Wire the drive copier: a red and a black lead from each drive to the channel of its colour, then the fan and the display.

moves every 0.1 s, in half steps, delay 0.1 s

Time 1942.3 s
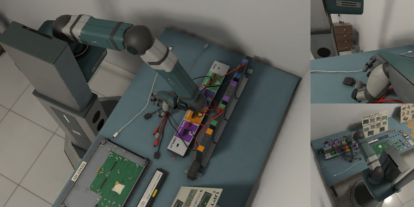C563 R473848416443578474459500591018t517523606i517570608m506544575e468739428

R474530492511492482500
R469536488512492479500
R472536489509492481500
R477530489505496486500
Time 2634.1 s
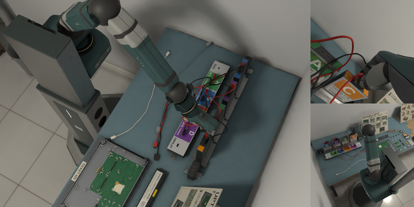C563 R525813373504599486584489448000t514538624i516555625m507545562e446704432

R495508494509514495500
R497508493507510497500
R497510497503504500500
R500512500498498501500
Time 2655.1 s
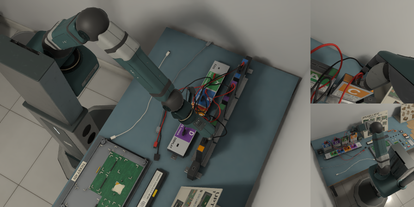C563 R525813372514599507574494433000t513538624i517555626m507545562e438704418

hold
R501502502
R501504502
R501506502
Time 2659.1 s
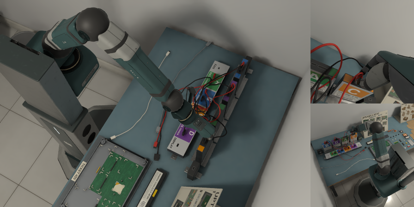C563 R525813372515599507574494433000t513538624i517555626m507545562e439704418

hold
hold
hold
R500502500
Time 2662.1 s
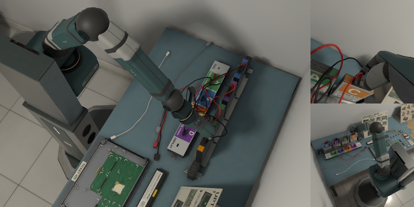C563 R525813372514599508574494433000t513538624i517555626m507545562e439704418

R500506500
R500506500
hold
hold
R498500501
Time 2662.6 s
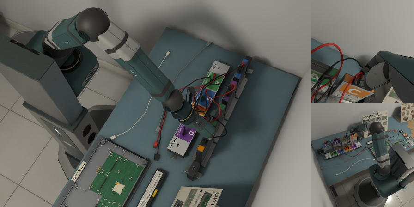C563 R526814372515599507574494433000t513538624i517555626m507545562e439704418

R498496501
R501496502497496503500
R501498502495492504500
R501500502493490503500
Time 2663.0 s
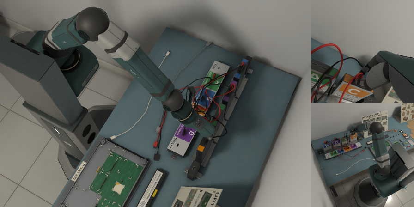C563 R525813372513599506576494435000t513538624i517555626m507545562e439704418

R501500502493490503500
hold
R501498502
hold
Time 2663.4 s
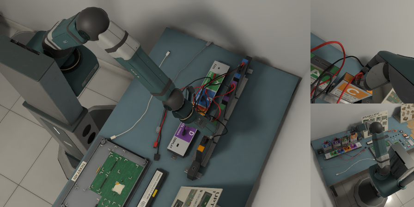C563 R525813372511599503579493439000t513538624i517555626m507545562e439704418

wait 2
R499502498
hold
R500504500
hold
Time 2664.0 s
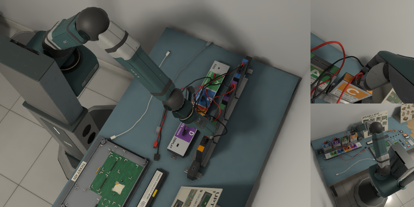C563 R525813372511599503579493439000t513538624i517555626m507545562e439704418

hold
hold
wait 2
R500502500
R500506500
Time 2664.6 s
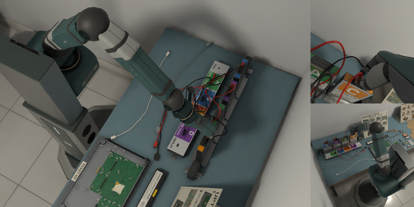C563 R525813372511599503579493439000t513538624i517555626m507545562e439704418

hold
R500506500
hold
hold
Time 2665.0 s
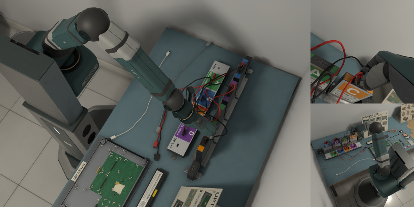C563 R526814372511599503579493439000t513538624i517555626m507545562e439704418

R500500500
R498496501
R499496498506508498500
R497496497511516494500
R496500495512518493500
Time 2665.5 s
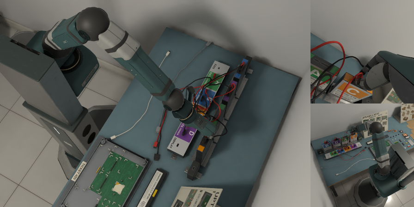C563 R525813372512599506577494436000t513538624i517555626m507545562e438704418

R496500495511518491500
R499500498508512494500
hold
hold
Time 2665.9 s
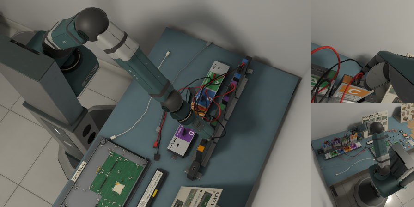C563 R525813371518598511570495428000t513538624i517555626m507545562e438703418

hold
hold
R498502501
hold
R498504501
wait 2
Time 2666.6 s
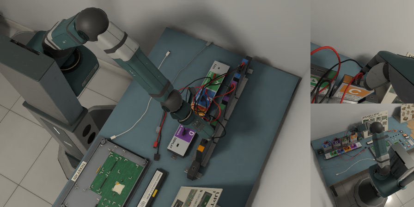C563 R525813372518598511570495428000t513538624i517555626m507545563e438704418

hold
R500502500
R500504500
R500506500
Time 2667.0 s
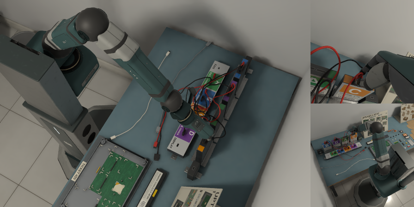C563 R525813372518598511570495428000t513538624i517555626m507546563e438704418

R500506500
R500506500
hold
hold
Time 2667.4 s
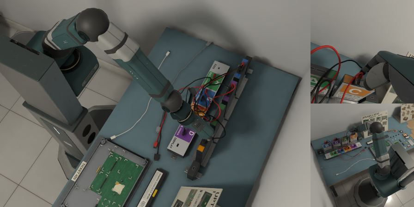C563 R525814371518598511570495428000t513538624i517555626m507546563e439704417

R500500500
R498496501
R498496501498496501500
R501496502494492502500
R501498502494492502500
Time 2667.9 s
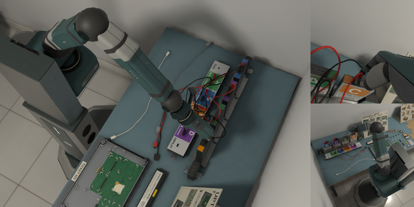C563 R525813372517598510571495430000t513538624i517555626m507545563e438703418

R501500502494492502500
hold
hold
hold
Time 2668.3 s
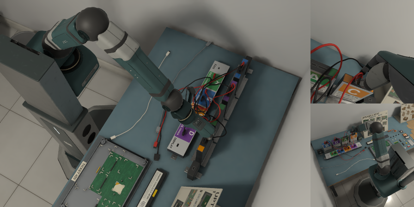C563 R525813372515599507574493433000t513538624i517555626m507545562e438703418

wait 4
R498502501
hold
R500502500
hold
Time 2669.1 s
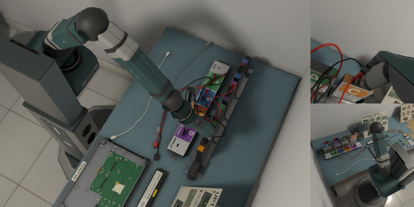C563 R525813372515599507574493433000t513538624i517555626m507545562e438704418

hold
R500502500
R500504500
R500506500
R500506500
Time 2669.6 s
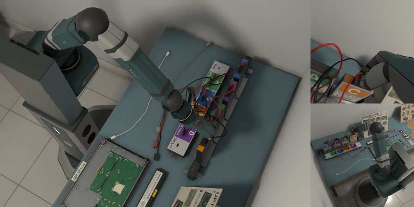C563 R525813372515599507574493433000t513538624i517555626m507545562e439704418

R500506500
hold
hold
R501506502498496501500
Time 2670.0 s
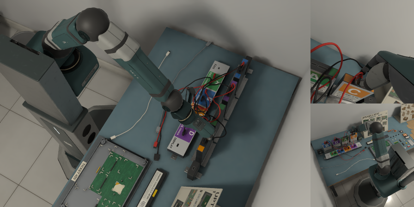C563 R525814372515599507574493433000t513538624i517555626m507545562e439704418

R501506502497494503500t503514495i501485494
R501506502497494503500
R500506503
R498506501502504499500
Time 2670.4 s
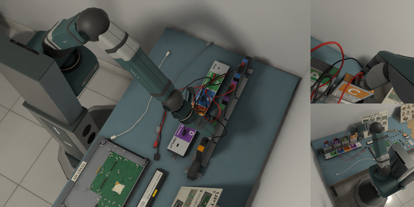C563 R525814372514599505576493436000t513538624i516555626m507545562e439704418

R496506498507510497500
R496506495507512497500
R497506497507510497500
R499506498503504500500
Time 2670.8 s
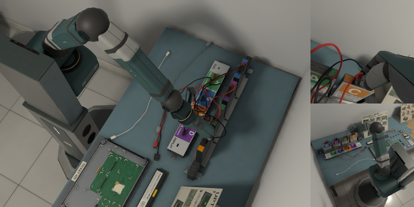C563 R525814372517598509572494431000t512538624i516555626m507545562e439704418

R501506502498496501500
R501506502497494503500
R498506501
hold
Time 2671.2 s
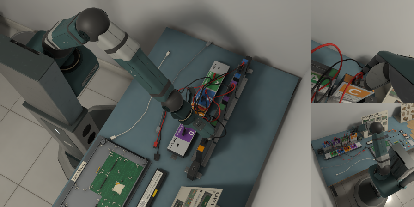C563 R525814372516598508573493432000t512538624i516555626m507545562e439704418

hold
R500506500498496501500t504516494i503484493
R500508500497494503500t504517494i503483493
R501508502497496503500
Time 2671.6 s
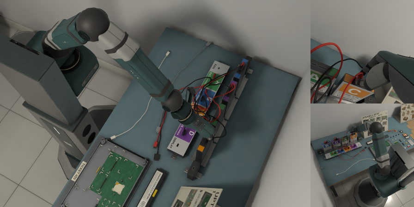C563 R525814372515599507575493434000t513538624i516555625m507545562e439704418

R500508503
R497510500503504500500
R496510498506508498500
R495510497507510497500
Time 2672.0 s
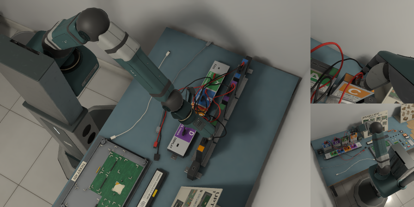C563 R525814372516598508574493433000t513538624i516555625m507545562e439704418

R496510495507510497500
R499512498504504499500
R501512502498498501500
R500512503497496503500
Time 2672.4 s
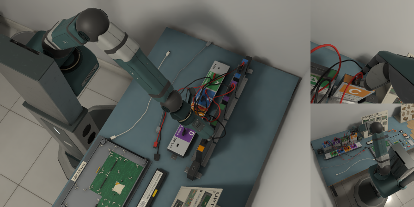C563 R525814372518598509571493430000t513538624i516555625m507545562e439704417

R498512501498496504500
R498512501500498503500
hold
hold
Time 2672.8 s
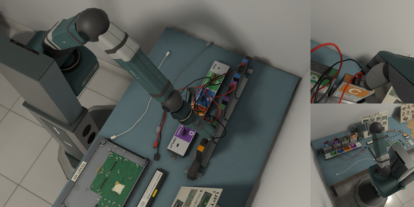C563 R525814372517598508573493432000t513538624i516555625m507545562e439704418

R499512498498498501500t505520492i504480491
R500512500497496503500t505523491i504478490
R500514500497496503500i505477490
R498514501
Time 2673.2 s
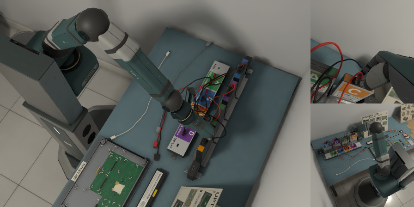C563 R525814372516599507574492434000t513538624i516554625m507545562e439704418

R497514500503502500500i504477489
R496516498506506501500
R496516498507508499500
R497516497506508498500
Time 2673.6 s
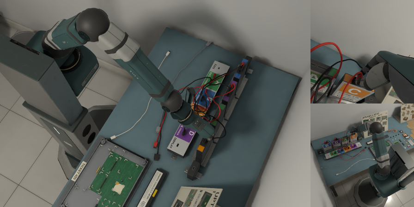C563 R525814371517598508572493431000t513538624i517554626m507545562e439704417

R499518498503504500500
R500518500500498503500
R500518503498496504500
hold
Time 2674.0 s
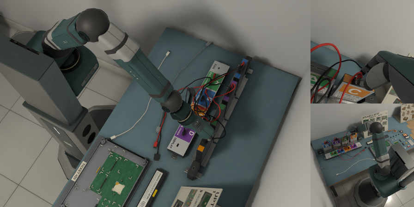C563 R525814371517598508572493431000t513538624i518554625m507545562e439704417

hold
hold
R500518500498498501500t505528487i504473486
R500520500497494503500t505529487i504472485
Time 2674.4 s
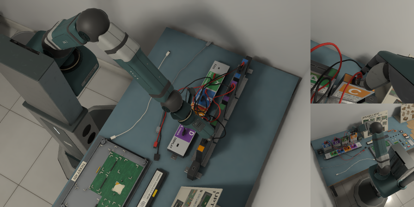C563 R525814371517598508573493432000t513538624i517554625m507545562e439704417

R498520501498494504500
hold
R497522500503502500500
R496522498504506499500
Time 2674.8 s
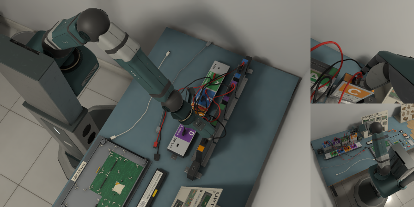C563 R525814372516598507574492433000t513538624i517554625m507545562e439704417

R495522497507508499500
R497522497507508499500
hold
R500524500500498503500
